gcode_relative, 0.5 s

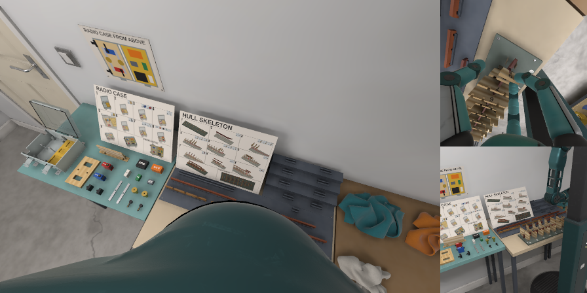R 123 -221 921, 1 1 -100, -98 18 -1, 39, tips 0 -63 152, 9 5 154, -8 5 153. Base. Camera 98 12 1716, 52 9 -85, 16 -99 0

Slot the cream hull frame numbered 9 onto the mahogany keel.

G91 G1 X-1.1 Y0.2 Z-5.1 A-2.0 B0.2 C1.2 S24.3
